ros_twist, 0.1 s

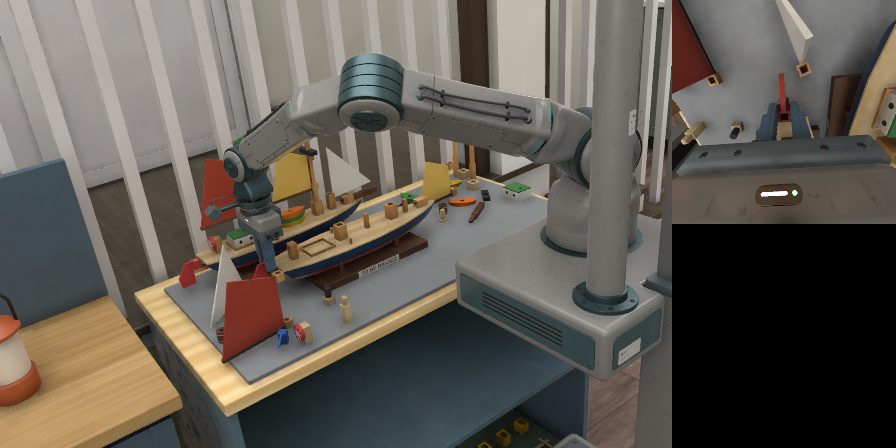R 527 404 94, 1 -1 -100, 100 -1 1, 16. Base. Camera -566 868 703, 78 -46 -42, -55 -82 -13

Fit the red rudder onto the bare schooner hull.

twist: {linear: {x: 0.000, y: 0.005, z: -0.050}, angular: {x: 0.00, y: 0.00, z: 0.00}}
gripper: {position: 0.000}
cmd_vel: {linear: {x: 0.000, y: 0.000}, angular: {z: 0.00}}
